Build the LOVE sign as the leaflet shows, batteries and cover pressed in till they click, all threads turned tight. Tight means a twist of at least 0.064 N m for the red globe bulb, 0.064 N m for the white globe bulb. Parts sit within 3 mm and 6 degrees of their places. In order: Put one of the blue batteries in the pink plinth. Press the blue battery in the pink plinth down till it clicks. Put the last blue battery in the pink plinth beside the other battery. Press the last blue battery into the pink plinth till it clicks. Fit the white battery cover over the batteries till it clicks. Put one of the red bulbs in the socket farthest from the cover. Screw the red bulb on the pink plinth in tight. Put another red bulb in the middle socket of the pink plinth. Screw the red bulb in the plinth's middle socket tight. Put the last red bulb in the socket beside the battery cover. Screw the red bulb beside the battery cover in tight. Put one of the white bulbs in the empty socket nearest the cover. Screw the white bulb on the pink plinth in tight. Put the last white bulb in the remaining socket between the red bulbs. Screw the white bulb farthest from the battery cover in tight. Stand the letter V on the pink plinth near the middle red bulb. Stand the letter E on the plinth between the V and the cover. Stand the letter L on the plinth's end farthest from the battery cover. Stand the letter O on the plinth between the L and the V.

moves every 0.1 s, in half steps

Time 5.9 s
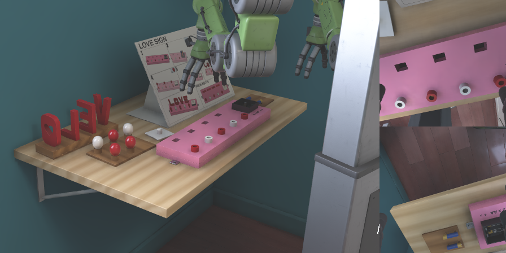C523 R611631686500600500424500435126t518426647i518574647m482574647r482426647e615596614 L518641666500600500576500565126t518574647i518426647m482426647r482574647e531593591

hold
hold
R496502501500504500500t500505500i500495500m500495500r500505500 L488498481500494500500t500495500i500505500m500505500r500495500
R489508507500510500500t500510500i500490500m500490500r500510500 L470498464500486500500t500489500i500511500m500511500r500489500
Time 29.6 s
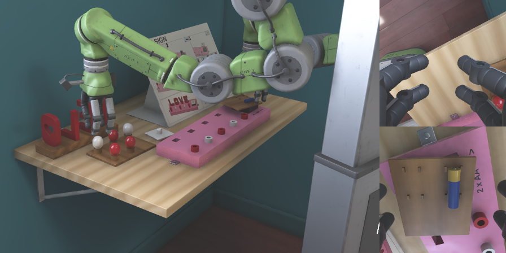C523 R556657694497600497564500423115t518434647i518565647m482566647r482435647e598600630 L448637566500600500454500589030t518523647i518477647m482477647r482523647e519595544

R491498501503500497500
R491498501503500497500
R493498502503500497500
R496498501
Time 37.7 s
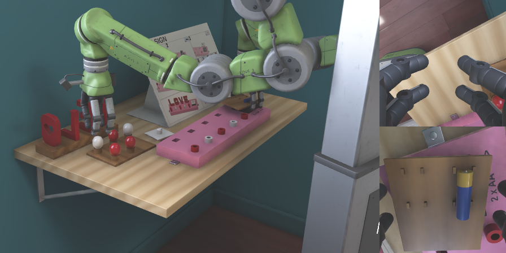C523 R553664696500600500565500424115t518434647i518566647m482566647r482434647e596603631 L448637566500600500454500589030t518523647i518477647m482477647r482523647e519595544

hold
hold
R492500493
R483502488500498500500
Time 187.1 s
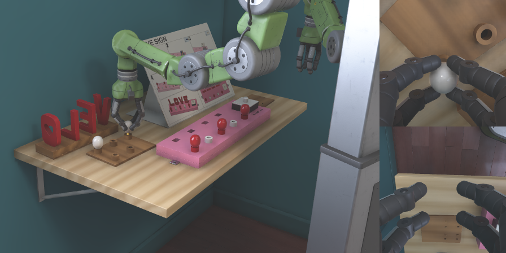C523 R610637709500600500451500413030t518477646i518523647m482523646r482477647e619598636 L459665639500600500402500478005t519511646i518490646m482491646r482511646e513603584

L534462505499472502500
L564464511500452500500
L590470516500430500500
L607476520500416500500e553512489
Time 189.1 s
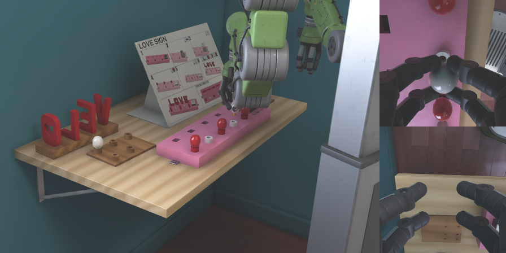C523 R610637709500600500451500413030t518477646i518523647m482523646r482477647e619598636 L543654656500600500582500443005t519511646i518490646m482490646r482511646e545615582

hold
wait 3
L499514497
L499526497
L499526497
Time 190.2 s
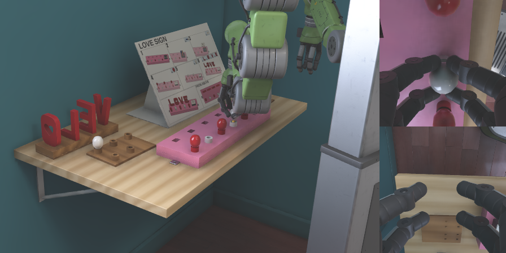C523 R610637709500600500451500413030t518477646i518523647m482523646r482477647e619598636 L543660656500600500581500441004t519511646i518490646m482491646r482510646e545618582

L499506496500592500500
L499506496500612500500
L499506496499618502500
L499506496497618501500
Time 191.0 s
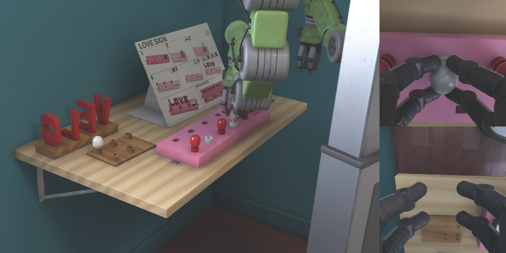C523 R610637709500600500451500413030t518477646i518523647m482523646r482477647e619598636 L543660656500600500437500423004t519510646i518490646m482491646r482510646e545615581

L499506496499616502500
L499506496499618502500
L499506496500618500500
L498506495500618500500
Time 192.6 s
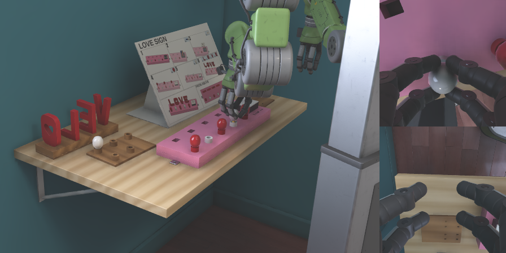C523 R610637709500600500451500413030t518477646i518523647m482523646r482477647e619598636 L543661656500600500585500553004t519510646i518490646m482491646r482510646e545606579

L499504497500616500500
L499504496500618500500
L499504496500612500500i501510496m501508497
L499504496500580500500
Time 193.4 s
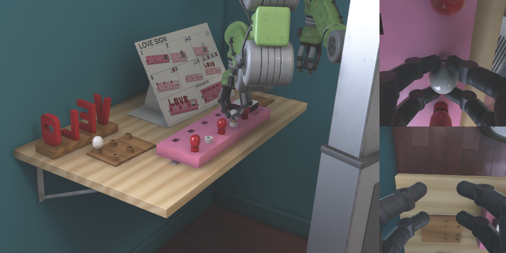C523 R610637709500600500451500413030t518477646i518523647m482523646r482477647e619598636 L543661656500600501584501445004t519510646i518490646m482491646r482510646e545602579

L499504497498528499500
L499504497500528500500
L499504497500526500500
L499504496500522500500
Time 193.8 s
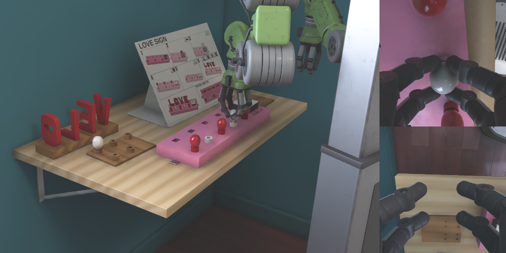C523 R610637709500600500451500413030t518477646i518523647m482523646r482477647e619598636 L543661656500600500571500429004t519510646i518490646m482491646r482510646e545592579

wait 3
Lt499495498i501508497m501506498r501494498
Lt500498499i500503499m500502499r500498499
Lt500501500i500499500m500499500r500501500
Lt500501500i500499500r500501500
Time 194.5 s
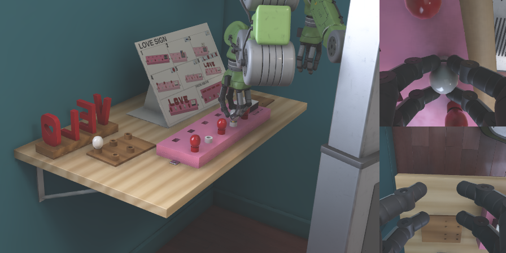C523 R610637709500600500451500413030t518477646i518523647m482523646r482477647e619598636 L543661656500600500567500426006t519511646i518490646m482490646r482511646e545587580

Lt500502500i500498500m500498500r500502500
Lt500503500i500497500m500497500r500502500
Lt499506500i500493500m500493500r500505500
Lt499509500i500490500m500489500r500509500
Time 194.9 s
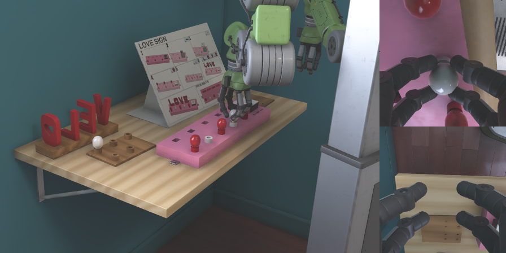C523 R610637710500600500451500413030t518477646i518523647m482523646r482477647e619598636 L543661656500600500567500426012t519515646i518487646m482487646r482514646e545587580

Lt499508501i500490500m500490501r500509501
L501498496t500503501i500494500m500495501r500505501
Re499502502 L501498496500496500500i500499501e501484504
Re499500502 L501498498500458500500i500501500r500499500e500510500
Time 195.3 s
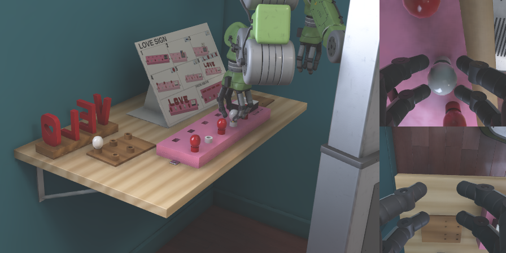C523 R610637709500600500451500413030t518477646i518523647m482523646r482477647e619598636 L543661656500600500571500430027t518521647i518478647m482479647r482521647e545586580

L500498500502412501500r500499500
L499500496500390500500
L499496497500384500500
L499500496500384500500
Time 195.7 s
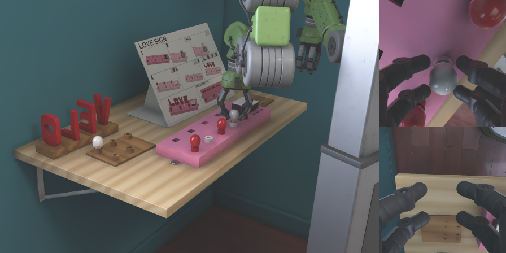C523 R610637709500600500451500413030t518477646i518523647m482523646r482477647e619598636 L543662656500600500600500504026t518521647i518479646m482479647r482520647e545591579

L501498498500384500500
L501498498500384500500
L499498497502384501500
L499500497502384501500
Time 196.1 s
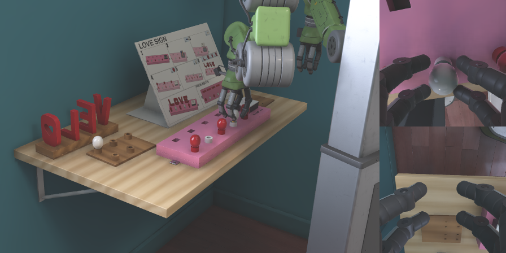C523 R610637710500600500451500413030t518477646i518523647m482523646r482477647e619598636 L543661656500600501562500579026t518521647i518479646m482479647r482520647e545595579

L501500496500384500500
L501498498500384500500
L501498498500384500500
L499498497500384500500
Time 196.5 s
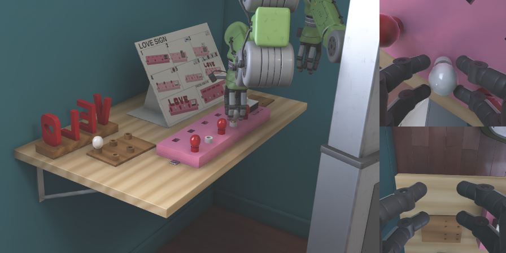C523 R610637709500600500451500413030t518477646i518523647m482523646r482477647e619598636 L543661656500600500480500598026t518521647i518479646m482479647r482520647e545599579

L499498497500386500500
L499498497500384500500
L501498498500384500500
L501498498500384500500
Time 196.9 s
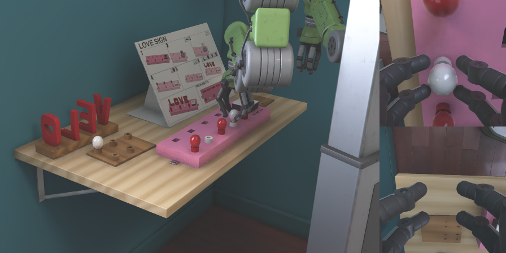C523 R610637709500600500451500413030t518477646i518523647m482523646r482477647e619598636 L543661656500600500418500557026t518521647i518479646m482479647r482520647e545603579

L501498498500384500500
L499498497502384501500
L499500497502384501500
L501500498500384500500
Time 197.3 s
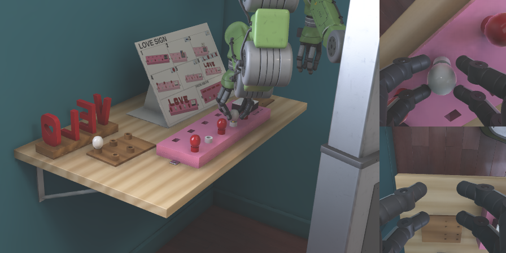C523 R610637709500600500451500413030t518477646i518523647m482523646r482477647e619598636 L543661656499600500407500464026t518521647i518479646m482479647r482520647e545607579

L501498498500384500500
L499498496500384500500
L499498497501386498500
L499498497502384501500
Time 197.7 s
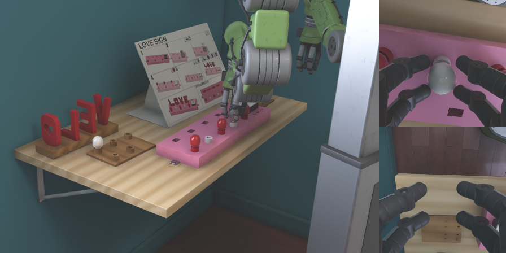C523 R610637710500600500451500413030t518477646i518523647m482523646r482477647e619598636 L543661656500600500467500406026t518521647i518479646m482479647r482520647e545610580

L501498498502384501500
L501500496500384500500
L499498497500388500500
L499498497500418500500
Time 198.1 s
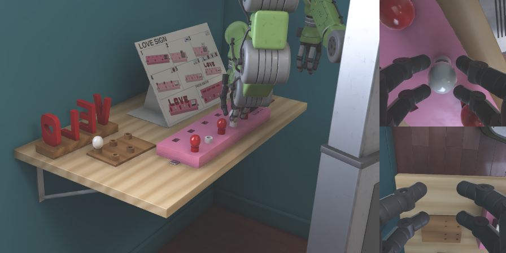C523 R610637709500600500451500413030t518477646i518523647m482523646r482477647e619598636 L543661656500600500547500412026t518521647i518479646m482479647r482520647e545613580

L499498497502450501500
L501500496502466501500
L501498498500470500500
L501498498501472498500
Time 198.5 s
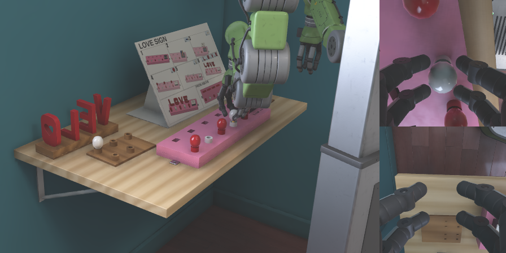C523 R610637709500600500451500413030t518477646i518523647m482523646r482477647e619598636 L543661656500600500569500427026t518521647i518479646m482479647r482520647e545614580

L499500497500472500500
L499500497500470500500
L501498498500474500500
L501498498500486500500
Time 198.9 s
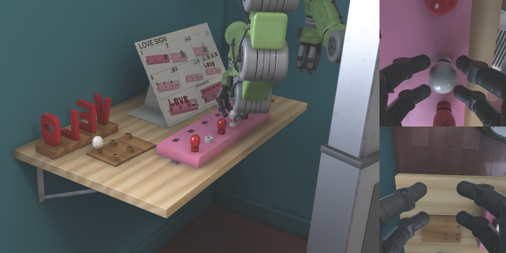C523 R610637709500600500451500413030t518477646i518523647m482523646r482477647e619598636 L543661656500600500582500442026t518521647i518479646m482479647r482520647e545618581

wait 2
Lt500499500m500501500r500499500
Lt500495500i500504500m500505500r500495500
Lt500495500
Lt500495500i500504500m500505500r500495500
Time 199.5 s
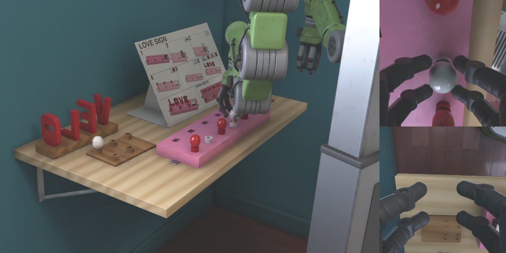C523 R610637709500600500451500413030t518477646i518523647m482523646r482477647e619598636 L543661656500600500582500443019t518517647i518482646m482482647r482517647e545619582

Lt500495500i500505500m500505500r500495500
Lt500495500m500505500r500495500
Lt500495500i500504500m500505500r500495500
Lt500500499i500505500m500505500r500497500
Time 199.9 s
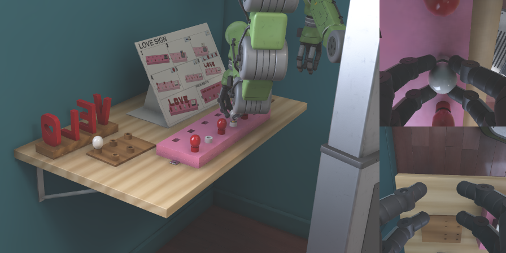C523 R610637709500600500451500413030t518477646i518523647m482523646r482477647e619598636 L543661656500600500582500443011t519512647i518486647m482487647r482513647e545619582

Lt500497499i500502499m500503499r500497499
Lt500494497i500507497m500507496r500492496
L499500497500502500500t500491497i500509496m500510495r500489495
L501500498500536500500
L501498498500582500500m500508497r500492497
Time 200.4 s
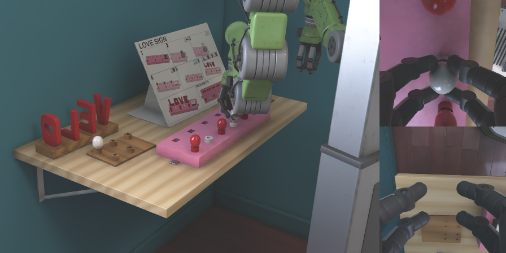C523 R610637710500600500451500413030t518477646i518523647m482523646r482477647e619598636 L543661656500600500575500434008t519511646i518487646m482490646r482509646e545618582

L501498498500608500500i500509496
L501498498498614499500i500510496
L501498498498614499500
L501498498501616498500
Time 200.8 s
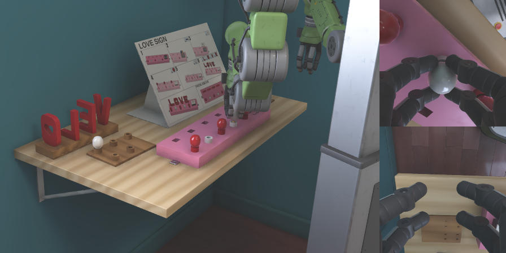C523 R610637710500600500451500413030t518477646i518523647m482523646r482477647e619598636 L543661656499600499503499400006t519510646i518487646m482490646r482509646e545617582

L501498498501618498500
L501498496500616500500
L501498496500616500500
L501498496498616499500
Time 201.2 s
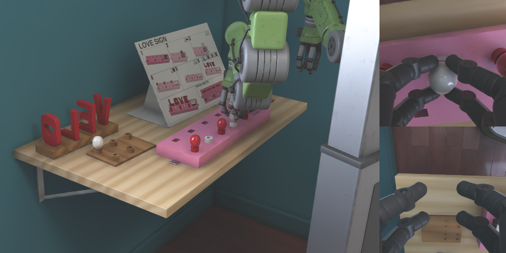C523 R610637710500600500451500413030t518477646i518523647m482523646r482477647e619598636 L543661656499600500425499434006t519510646i518488646m482490646r482509646e545615581

L501498496498616499500
L501498496501614498500
L499498496501616498500
L499498496500616500500
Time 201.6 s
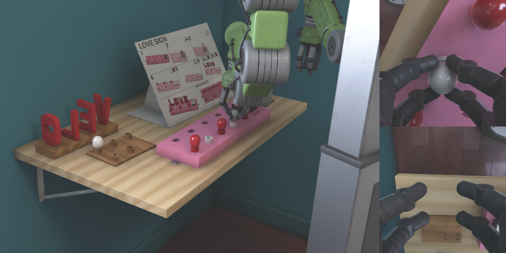C523 R610637710500600500451500413030t518477646i518523647m482523646r482477647e619598636 L543661656500600500401500515006t519510646i518488646m482490646r482509646e545613580

L499498496500616500500
L499498496498616499500
L499498496498614499500
L499498496500616500500
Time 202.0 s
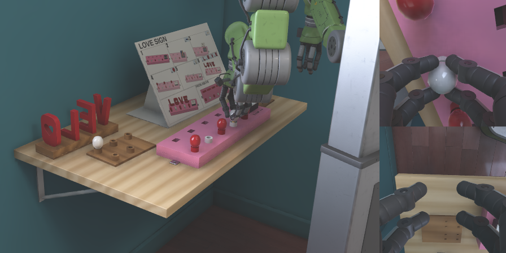C523 R610637710500600500451500413030t518477646i518523647m482523646r482477647e619598636 L543661656500600499447501585006t519510646i518488646m482491646r482509646e545610580

L499498496500616500500
L499498496500616500500
L499498497500616500500
L499498497500616500500
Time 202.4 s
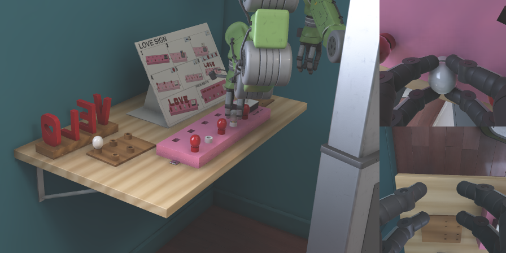C523 R610637710500600500451500413030t518477646i518523647m482523646r482477647e619598636 L543662656499600499531501595006t519510646i518488646m482491646r482509646e546607580

L499498497500616500500
L499498497499616497500
L499498497499616497500i501508497m501506498r501494498
L499498497500616500500
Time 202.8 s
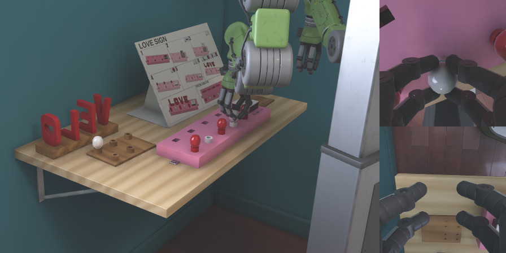C523 R610637709500600500451500413030t518477646i518523647m482523646r482477647e619598636 L543662656500600499593500538006t519510646i518488646m482491646r482509646e545604580

L499498497500614500500
L499500497500614500500t498494497i501509496m501506497r501493497
L499500497501590498500i501509496m501506497r501493497
Re499502502 L499498497500554500500i501509496m501506497r501493497e500482500
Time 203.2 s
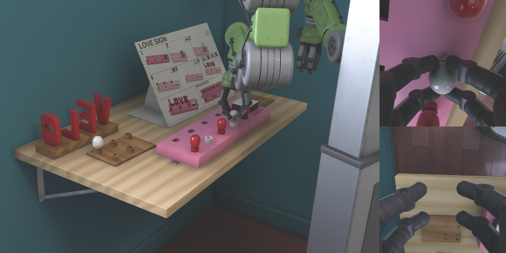C523 R610637709500600500451500413030t518477646i518523647m482523646r482477647e619598636 L543662656500600499592500461006t519510646i518488646m482491646r482509646e545601579

L499498497500532500500i501508497m501506498r501494498
L499498497500526500500i501508497m501506498r501494498
L499498497500526500500i501508497m501506498r501494498
L501498498500526500500i501508497m501506498r501494498
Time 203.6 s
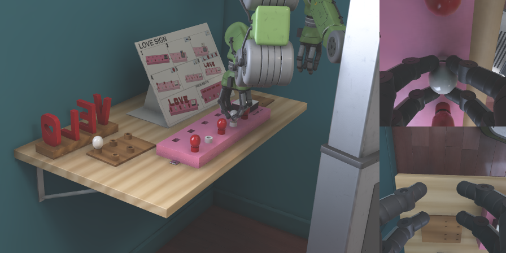C523 R610637709500600500451500413030t518477646i518523647m482523646r482477647e619598636 L543662656499600499582500443006t519510646i518488646m482491646r482509646e545599579

L501498498500526500500i501508497m501506498r501494498
L498498499500526500500i501508496m501506497r501494497
L499498497500524500500i501508496m501506497r501494497
L501498496501514498500i501508497m501506498r501493498
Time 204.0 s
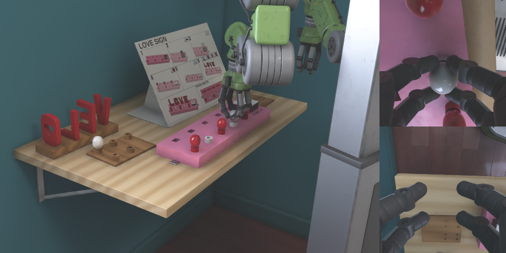C523 R610637709500600500451500413030t518477646i518523647m482523646r482477647e619598636 L543662656499600499568500427006t519510646i518488645m482491646r482509646e545589580

Li501508497m501506498r501494498
Li501509497m501507498r501494498
L499498497502500501500i501509497m501507498r502494498
Li501509497m502507497r502494498
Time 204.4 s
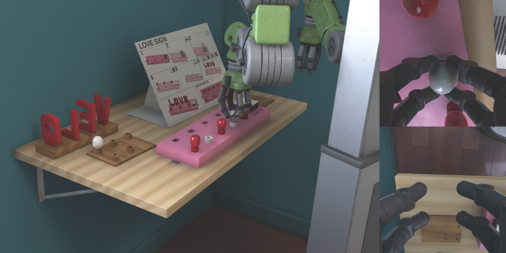C523 R610637710500600500451500413030t518477646i518523647m482523646r482477647e619598636 L543662656500600499567500425006t519510646i518488646m482491646r482509646e545586580

Li502508497m502506497r502494498
Lt499495498i501506497m501505498r501495498
Lt500499499i500502499m500502499r500498499
Lt500501500i500499500m500499500r500501500
Lt500501500i500499500r500501500
Lt500502500i500498500m500498500r500502500
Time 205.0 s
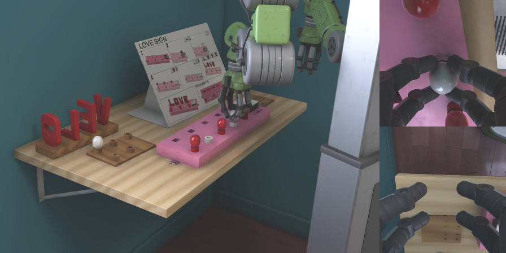C523 R610637709500600500451500413030t518477646i518523647m482523646r482477647e619598636 L543662656500600500567500425009t519512646i518487646m482489646r482511646e545586580

Lt499503500i500497500m500497500r500503500
Lt499506500i500494500m500492500r500508500
Lt499509500i500491500m500490500r500511500
Lt500508500r500510500
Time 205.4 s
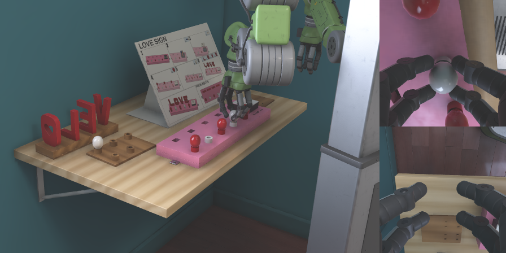C523 R610637709500600500451500413030t518477646i518523647m482523646r482477647e619598636 L543662656500600500567500425020t518518646i518482646m482483646r482517646e545586580

Lt500503500i500497500m500496500r500504500
L501500496500492500500i500501500
L501500498500452500500
Re499498502 L501498498500410500500i500501501e501536498
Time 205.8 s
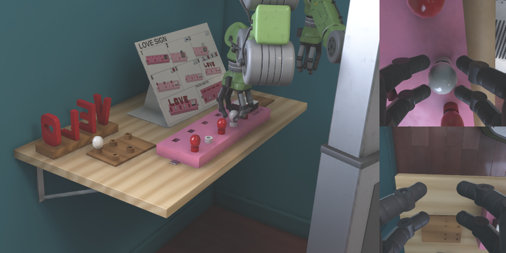C523 R610637709500600500451500413030t518477646i518523647m482523646r482477647e619598636 L543662656500600499577500436026t518521646i518479646m482479646r482521646e545587580

L499498497500388500500
L499500496499384502500
L499496497501384503500
L501498498502384501500
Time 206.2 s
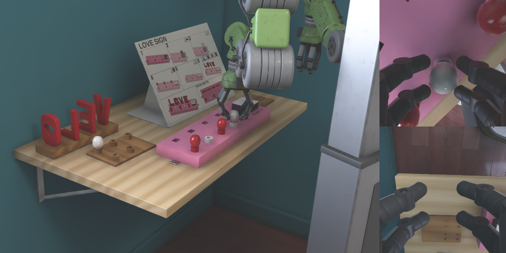C523 R610637709500600500451500413030t518477646i518523647m482523646r482477647e619598636 L543662656500600499599501515026t518521646i518479647m482479646r482521646e545594579

L501500498502384501500
L499500497499384502500
L499498497500384500500
L501498498502384501500
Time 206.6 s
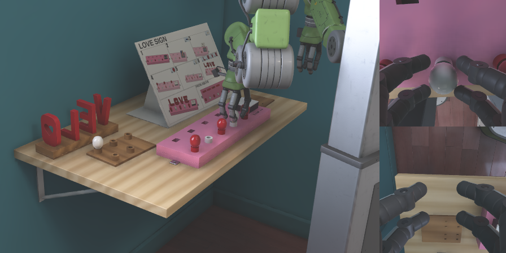C523 R610637710500600500451500413030t518477646i518523647m482523646r482477647e619598636 L543662656500600499552501586026t518521646i518479647m482479646r482521646e545598579

L501500498501384503500
L501500498499384502500
L501498498500384500500
L499498497502384501500e500506500
